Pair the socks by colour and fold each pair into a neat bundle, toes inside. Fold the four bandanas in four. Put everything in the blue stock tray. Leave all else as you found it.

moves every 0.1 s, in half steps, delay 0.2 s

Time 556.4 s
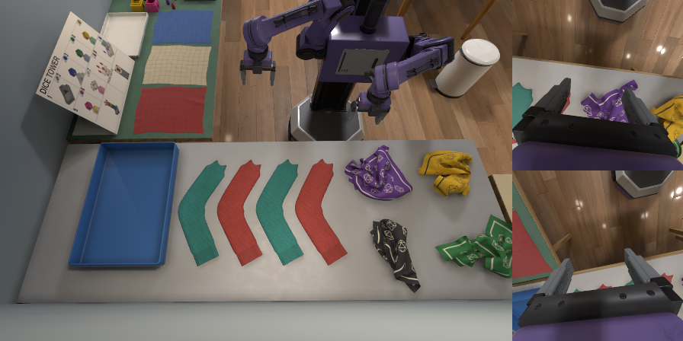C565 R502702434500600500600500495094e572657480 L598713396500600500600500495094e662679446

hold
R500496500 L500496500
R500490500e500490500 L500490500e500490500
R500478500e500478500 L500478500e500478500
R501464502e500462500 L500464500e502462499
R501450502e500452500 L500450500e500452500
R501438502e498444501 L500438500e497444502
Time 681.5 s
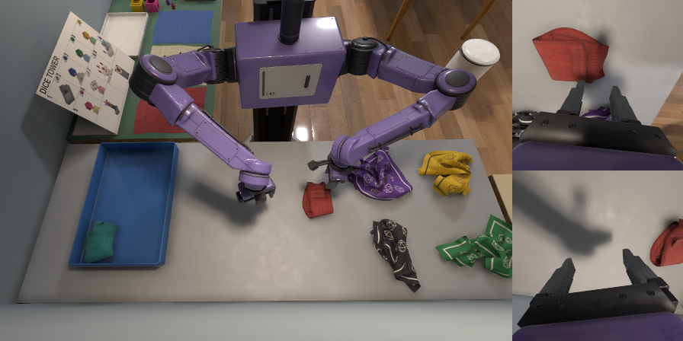C565 R500717322500600500593500538088e439628369 L568728346500600499505501600052e641654384

L563456520
L567458519502498499503
L570462517
L574466515
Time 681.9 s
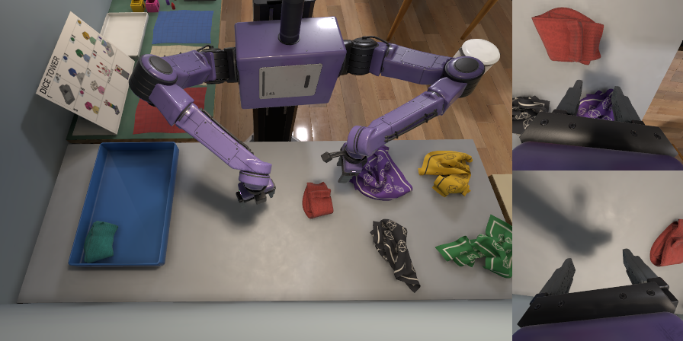C565 R500717322500600500593500538088e439628369 L578721349500600499505501600058e648652394

L580468513
L583470511
L583476508
L581480507502500499503
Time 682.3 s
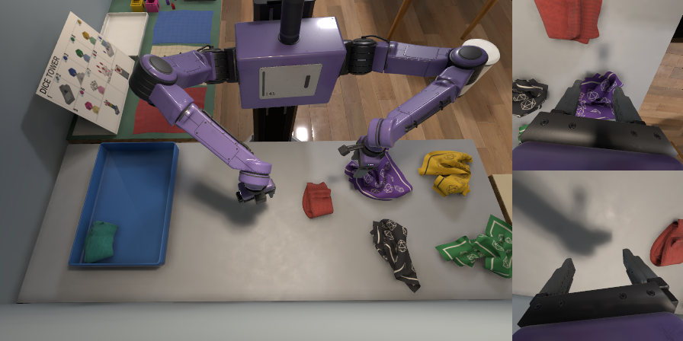C565 R500717322500600500593500538088e439628369 L590715351499600500505501600058e654654406

L569486505
L556490503
L534496500
L519498499
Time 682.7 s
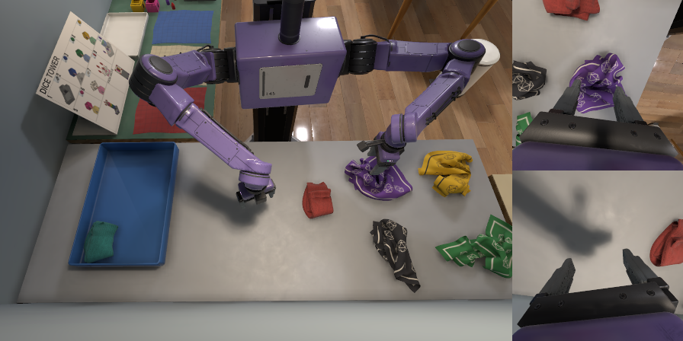C565 R500717322500600500593500538088e439628369 L602712352499600500505500600061e658658415

hold
hold
hold
hold
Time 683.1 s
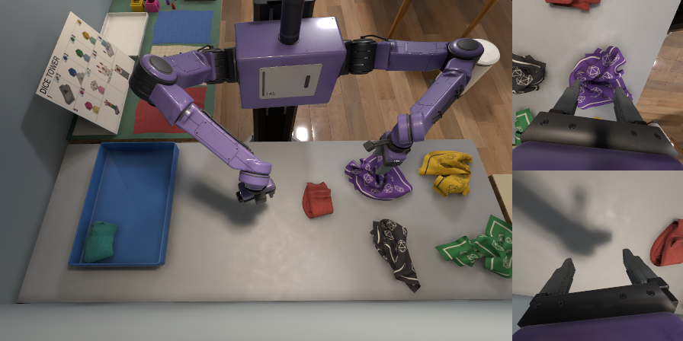C565 R500717322500600500593500538088e439628369 L604712352500600500505500600061e658658416

hold
R517500503500504500503
R535500505500508500500
R559502508500514500500
R577502510500518500500e563492483
R590504511500520500500e576494479
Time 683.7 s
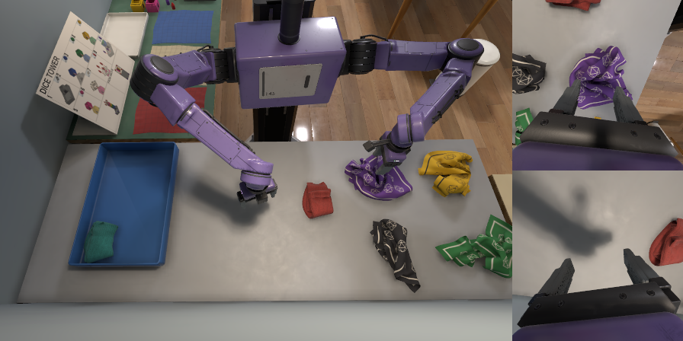C565 R503717323500600500594500535091e443627368 L604712352500600500505500600061e658658416

R598506512500522500500e584498481
R598510512500522500500e590500482
R598512512500522500500e590504486
R594516510499520503500e589508487
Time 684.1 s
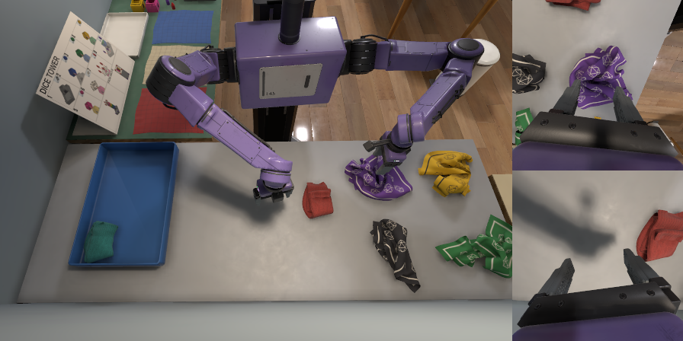C565 R517718324499600500597501524091e456626365 L604712352500600500505500600061e658658416

R592518509499520503500e588514490
R589518509499520503500
R586520508498518501503
R582522506498516501500
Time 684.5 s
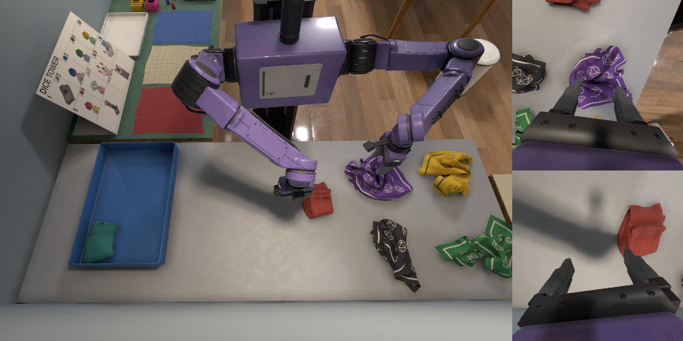C565 R533721326498600500599502513091e471628363 L604712352500600500505500600061e658658416

R581526505498516501500
R581536505499516503500
R581548505499514506500e584554498
R571562504499512506500
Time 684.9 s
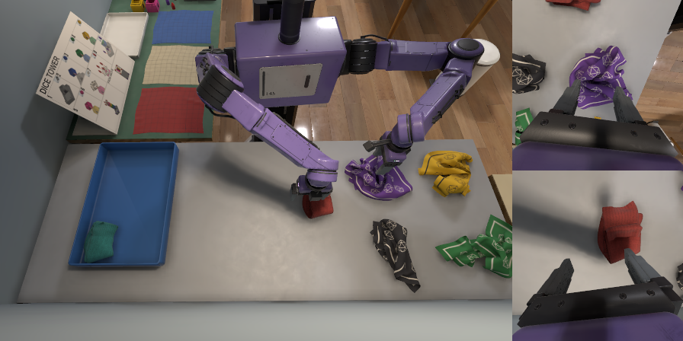C565 R547724327496600500600504503094e485632363 L604712352500600500505500600061e658658416

R558572503499510503500e558572489
R534578500498506501500e535570483
R517578500e512566479
R504566499e501554480
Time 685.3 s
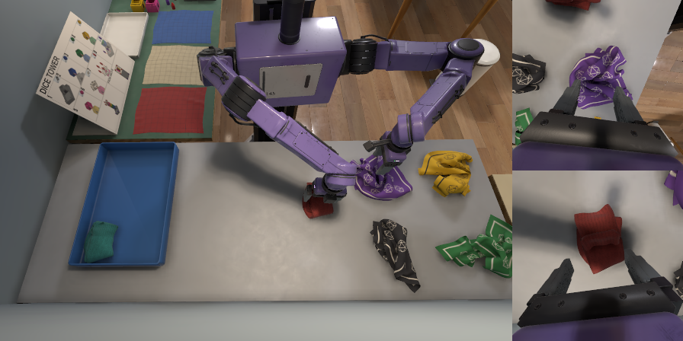C565 R558734327493600501600507496094e496643361 L605712352500600500505500600061e658658416

R500550500e496540483
R497534499
R498522501
R499512498500500500500
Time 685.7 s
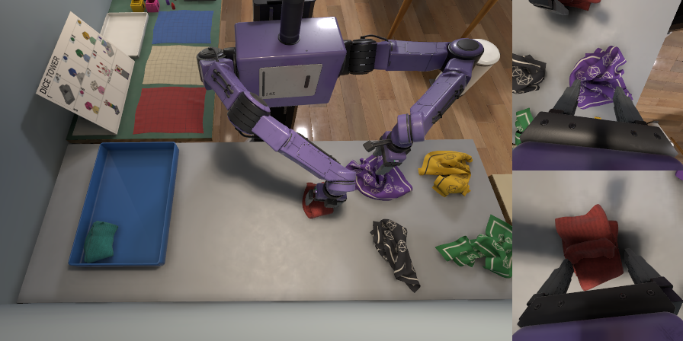C565 R559745327493600500600507495094e496651359 L604712352500600500505500600061e658658416

hold
hold
hold
R500502500500500500497
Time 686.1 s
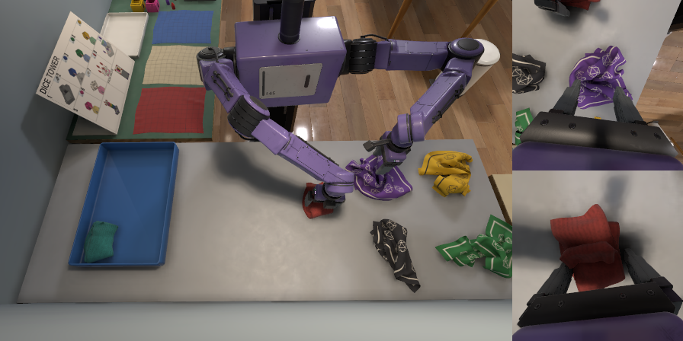C565 R559746327493600500600507495094e496652358 L604712352500600500505500600061e658658416

hold
R498502501500500500497
R498502501499500498500
R498502501499500498497
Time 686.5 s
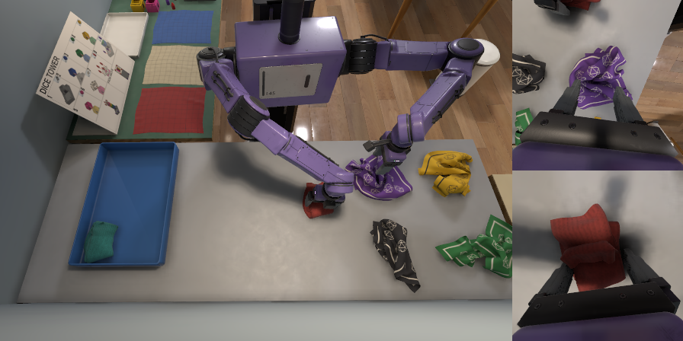C565 R559746327493600500600507495088e496652358 L604712352500600500505500600061e658658416

hold
R499502498501500497497
hold
R499502498501500497497
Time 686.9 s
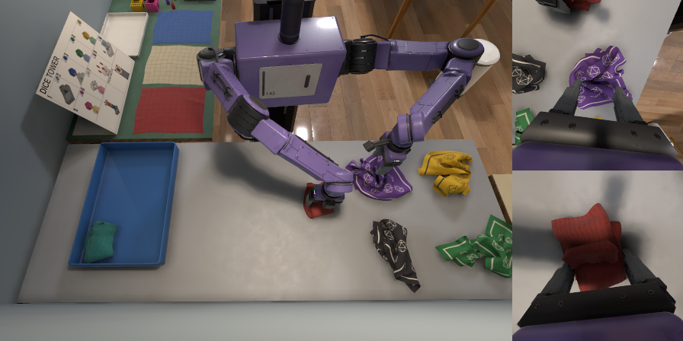C565 R559747328494600500600506495082e495651358 L604712352500600500505500600061e658658416

hold
R500502500501500497497
hold
R500502500501500497497
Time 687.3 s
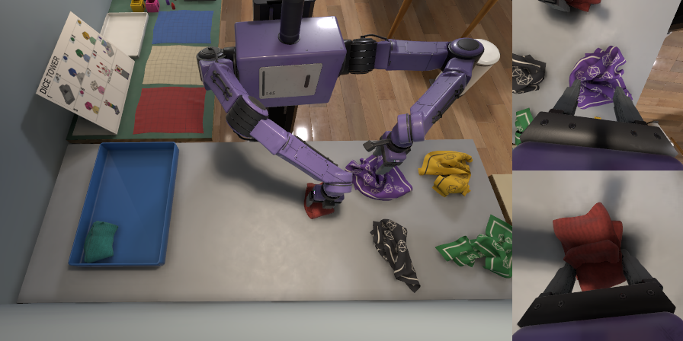C565 R559747327495600500600505495076e495651358 L604712352500600500505500600061e658658416

hold
R500502500501500497497
hold
R500504500501500497497
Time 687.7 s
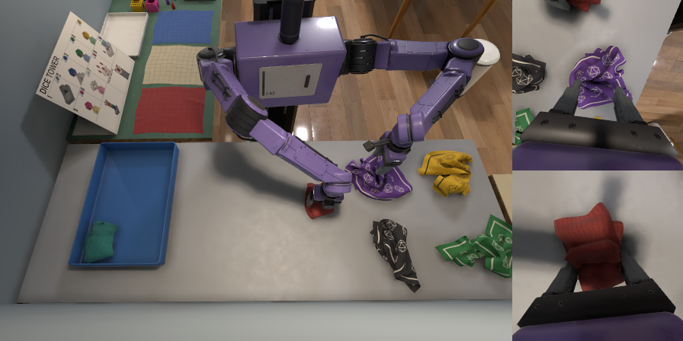C565 R559746327496600500600504495071e494651358 L604712352500600500505500600061e658658416

hold
R500504500499500498497
hold
R502504499499500498497
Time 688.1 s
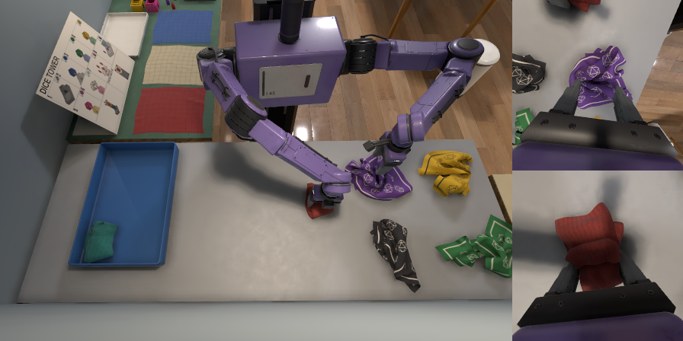C565 R559746327496600500600504495065e494651358 L604712352500600500505500600061e658658416

hold
R500504500502500499497
hold
R501504502502500499497
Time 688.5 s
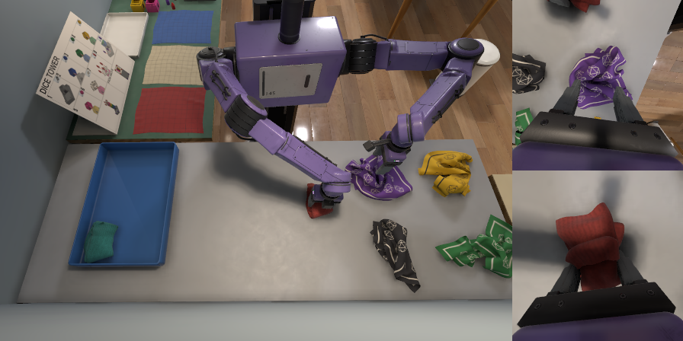C565 R559746327496600500600504495060e494651358 L604712352500600500505500600061e658658416

hold
R503504501499500498497
hold
R500504500499500498497
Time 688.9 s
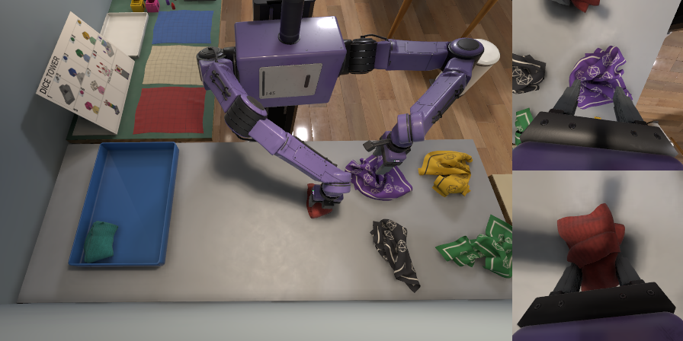C565 R559746327496600500600504495055e494651358 L604712352500600500505500600061e658658416

R500504500
R500504500502500499497
hold
R500504500502500499497
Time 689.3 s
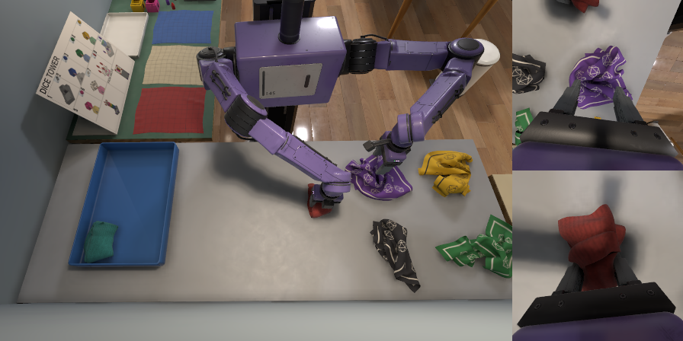C565 R559746327496600500600504495050e494650358 L604712352500600500505500600061e658658416

hold
R500492500501500497497
R498474501498500494500
R493454500500500493497
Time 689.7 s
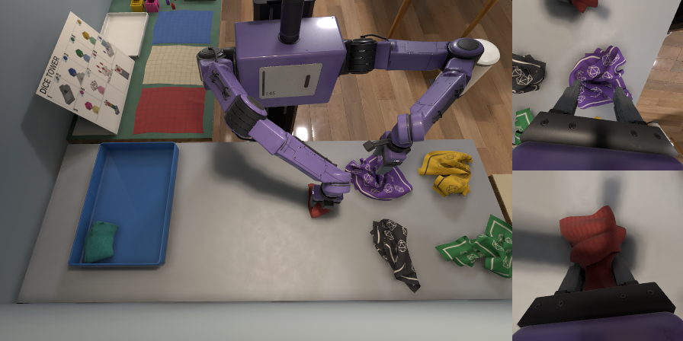C565 R558746327496600500600504495044e494650358 L604712352500600500505500600061e658658416

R484436499e461458500
R466426500499500496497
R446424499
R423424495500500500497
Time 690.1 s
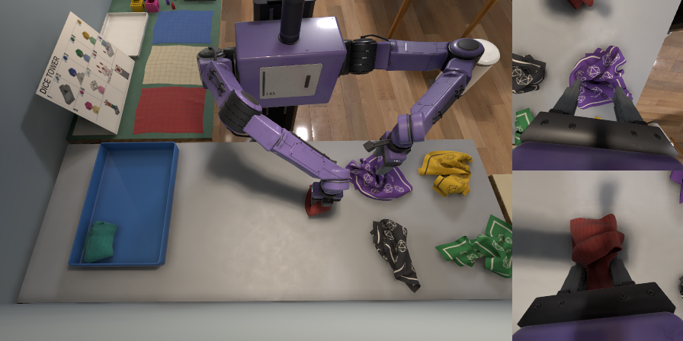C565 R556738327500600500600500495039e488644358 L604712352500600500505500600061e658658416

R404430491e408442508
R390436489501500502497e398448510
R380444488e388456514
R376454486501500502497
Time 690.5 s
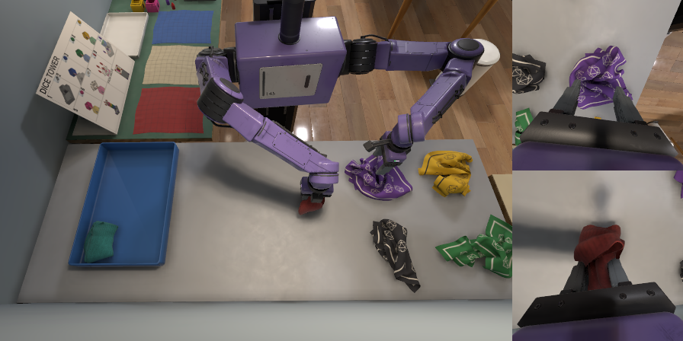C565 R543726326500600499600500495033e474634359 L605712352500600500505500600061e658658416

R376464486
R380474486501500502497
R385482485e404490523
R387486484501500502497e408498522
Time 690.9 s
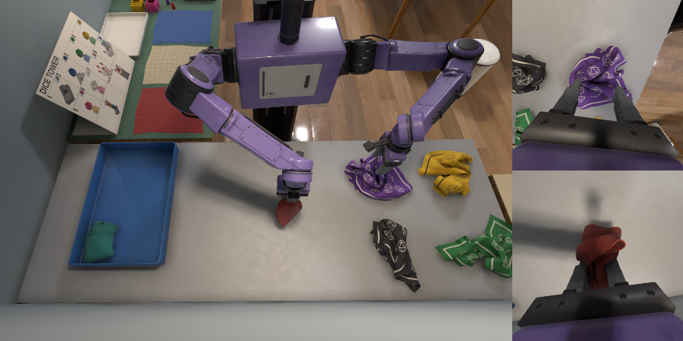C565 R523719324500600499600500495027e457628363 L604712352500600500505500600061e658658416

R387490484e409504524
R387492481498498501497
R386494479
R386494477498498501497
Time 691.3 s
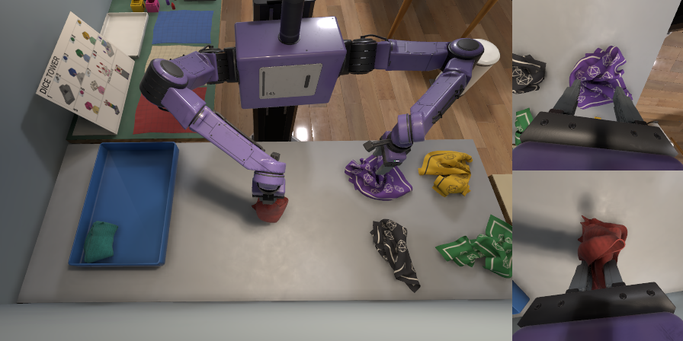C565 R505717321500600499600500495022e442628367 L604712352500600500505500600061e658658416

R385494475498498501500e422516535
R385494475498498501497e425522535
R384494473497498502500e426526537
R384496473497500502497
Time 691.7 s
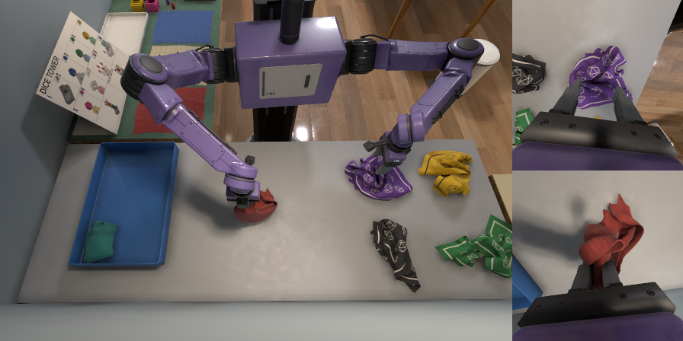C565 R486716317501600498600499496018e429630372 L604712352500600500505500600061e658658416

R383496472497500502500
R383496472496498501497
R385496470e446530535
R385496470496498501497e450534533
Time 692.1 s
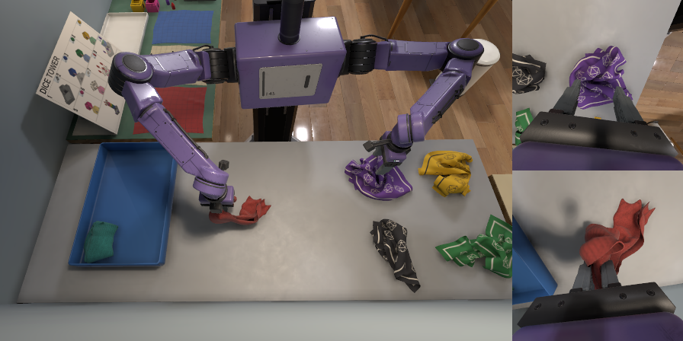C565 R468715313500600496600499497016e419634379 L604712352500600500505500600061e658658416

R386498469497498502497e458534527
R386500469497498502497e464532525
R388500468497500502497e470530521
R384502466497500502497e474530515
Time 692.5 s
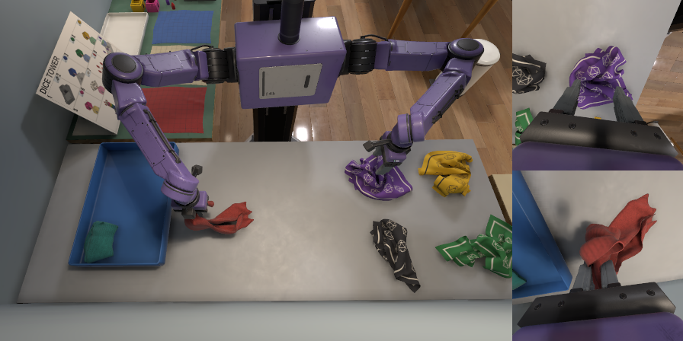C565 R449715308500600494600499498016e411640384 L604712352500600500505500600061e658658416

R379504462497500502497
R372510460497498502497
R367516456496498501500
R370520456496498501497
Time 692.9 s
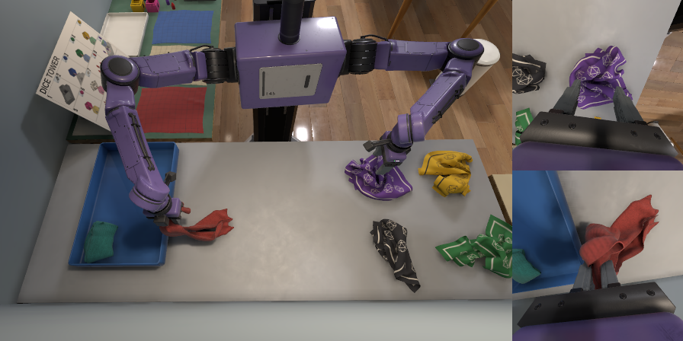C565 R429716302500600493600500499016e407645386 L604712352500600500505500600061e658658416

R376526457496498501497e501532480
R393530462497498502497e506530474
R413534466497498502497
R440546473497500502497
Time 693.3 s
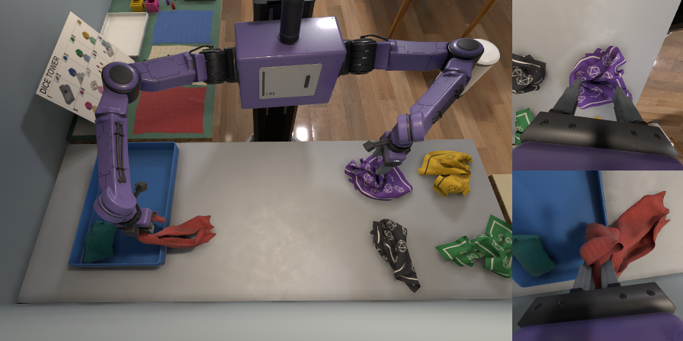C565 R409719296500600491600500500016e407649383 L604712352500600500505500600061e658658416

R464558479497500502497
R483576485498500501497
R492592488498500501497
R497594492498500501497
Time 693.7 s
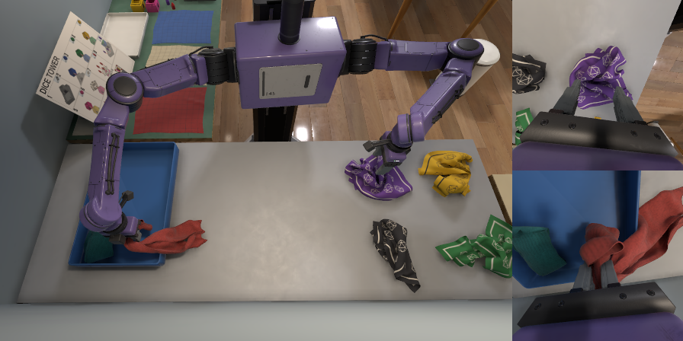C565 R401728292500600490600500500016e409654379 L604712352500600500505500600061e658658416

R499586496498500501497
R501560497498500501497
R501532502499500498497
R501512502499500498497
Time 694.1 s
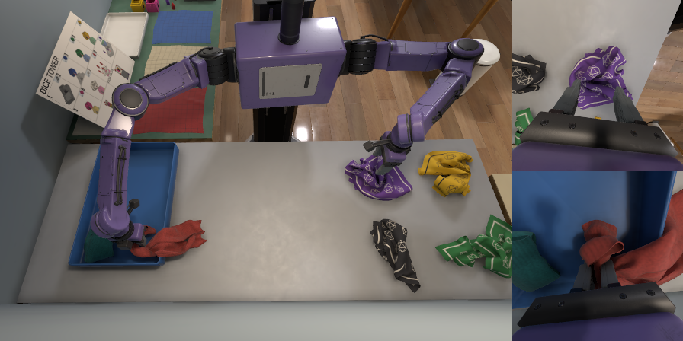C565 R400742291499599490600501500016e411659375 L604712352500600500505500600061e658658416

R501502502500500500497
hold
R500500500500500500497
R500500500500500500497
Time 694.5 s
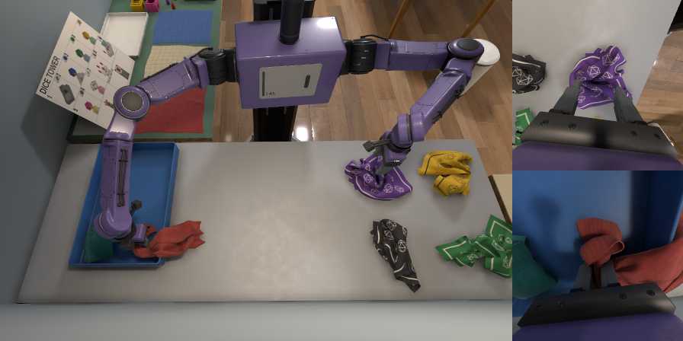C565 R400744291500599490600500500016e411659375 L604712352500600500505500600061e658658416

R502494499500500500497
R504478499
R508456502e490488514
R515432504500500500497
R525412507500500500497
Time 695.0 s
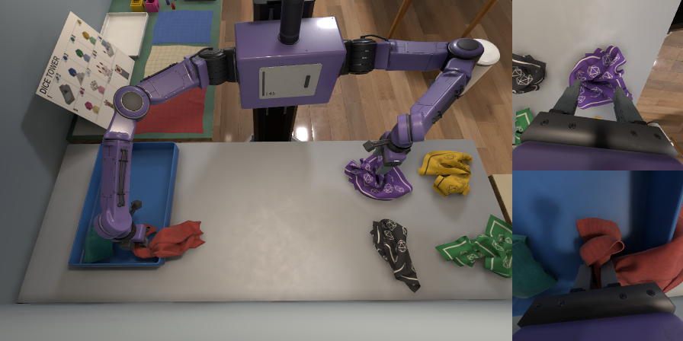C565 R401742291500599490600500500016e411658375 L604712352500600500505500600061e658658416

R533398509500498500497
R540392511501496502497
R549390515503490501497
R556392517503482501500
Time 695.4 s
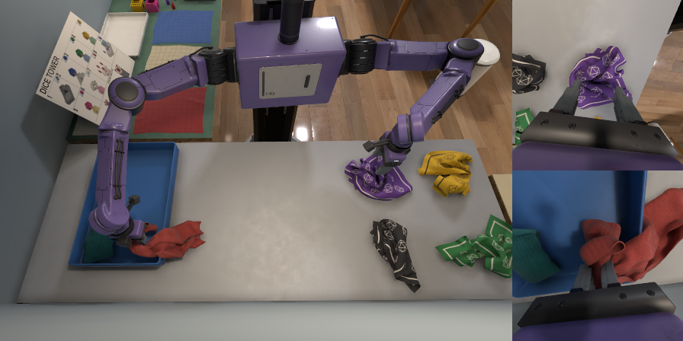C565 R404728292499599489600501501016e409652380 L604712352500600500505500600061e658658416

R564394519504476502497
R571396521504470502497e504464517
R575400524505466504497e508466512
R578404524506466501497e511466509
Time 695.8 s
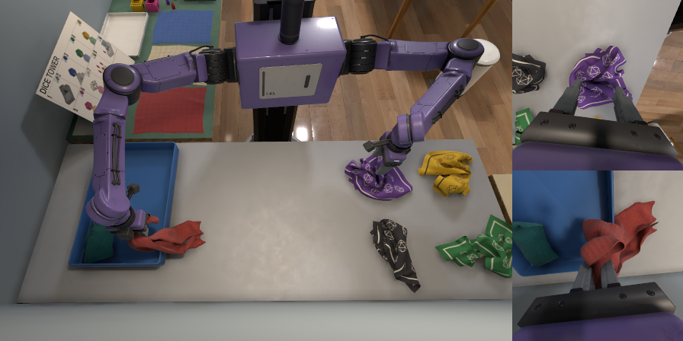C565 R413711295500600490599501510016e409645384 L604712352500600500505500600061e658658416

R578406524507466503497e516462506
R580408525506466501497
R584408527507464503497
R587410527506464501497
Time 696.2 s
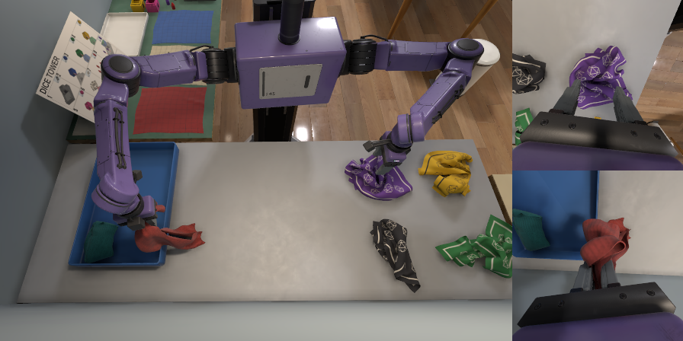C565 R426695298500600492596503529016e410639385 L604712352500600500505500600061e658658416

R593408528506462501497
R594412530506462501497
R597414530507462500497e540458491
R598418529507462500497e544460489
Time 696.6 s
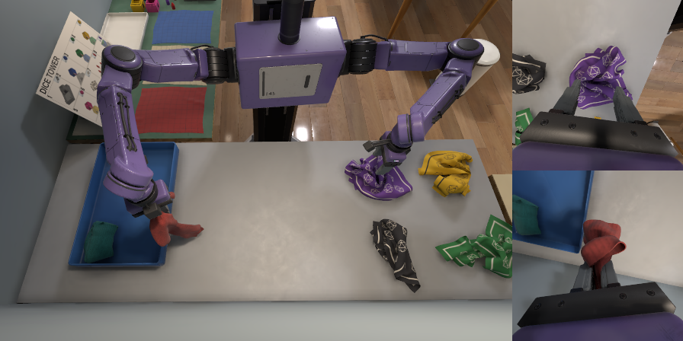C565 R440680303500600495588503547015e415632385 L604712352500600500505500600061e658658416

R601426530507460500497e545462488
R603432529506460501497e548462489
R604444527503462501497e548466489
R605452525503464501497e549470486
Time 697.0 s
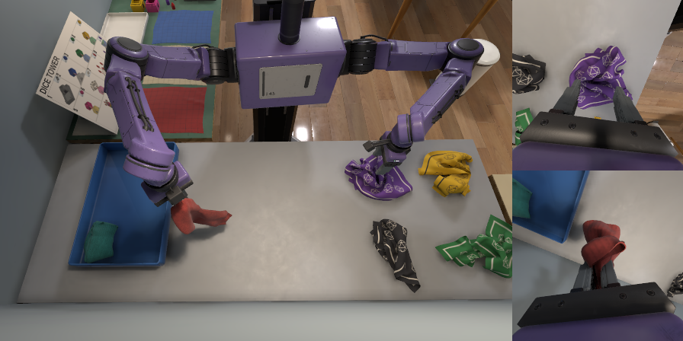C565 R456667307500600498576501565015e422625384 L604712352500600500505500600061e658658416

R606464524502464499497
R607472521502466499497
R610478521502466499497
R611480520500468500497
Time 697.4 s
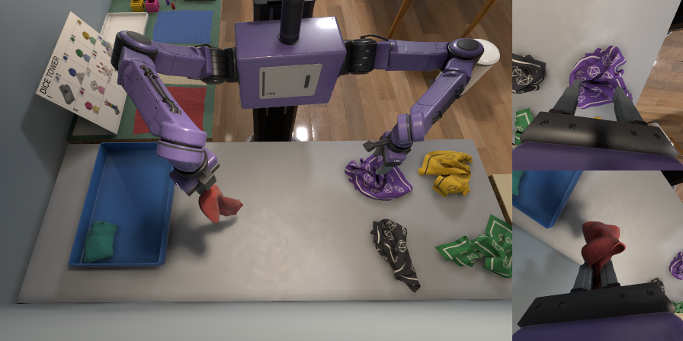C565 R473660311500600500561500580015e430620381 L604712352500600500505500600061e658658416

R614480521500468500497e560486478
R616482520500468500497
R617484518502468499497
R618486516499468498497
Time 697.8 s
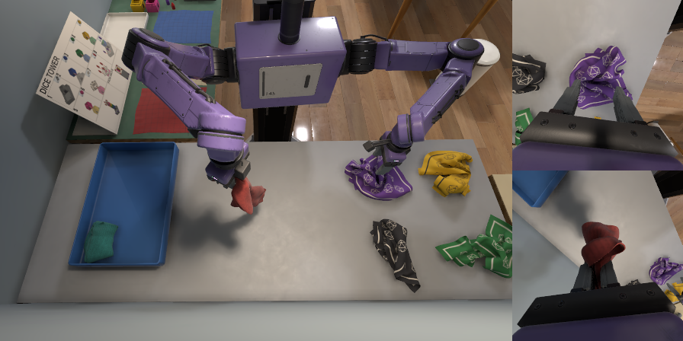C565 R491656315499600500545500589015e441617378 L604712352500600500505500600061e658658416

R621486516499470498497
R623488517499470498497e586498477
R628488516500470500497e593506477
R627492514500472500497
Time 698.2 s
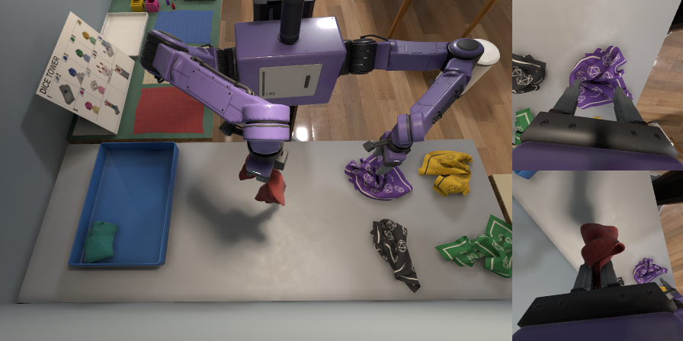C565 R510654317500600500529500596015e454616375 L604712352500600500505500600061e658658416

R623494512499474498497
R612496510499476498497
R593498508499480498497
R571498507499484498497
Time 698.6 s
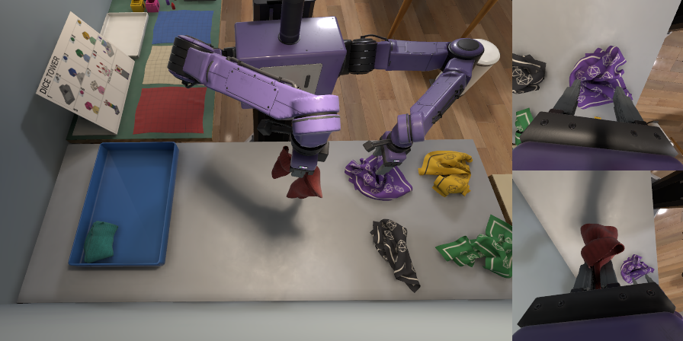C565 R531652319499600500514500599015e470618371 L604712352500600500505500600061e658658416

R541500503499490498497
R520500501499496498497
R504500499500498500497
R500500500500500500497
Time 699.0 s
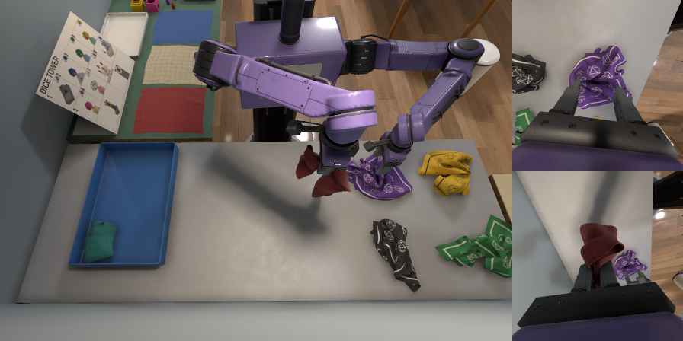C565 R542652320500600500505500600015e479619371 L605712352500600500505500600061e658658416

R498500501500500500497
R500500500500500500497
R500498500500500500497
R500498500500500500497
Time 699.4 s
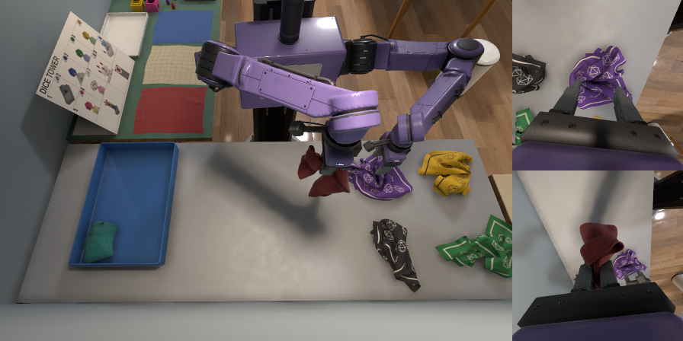C565 R542652320500600500505500600015e479620371 L604712352500600500505500600061e658658416

R498500501500500500497
R498500501500500500497
hold
R500500500500500500497
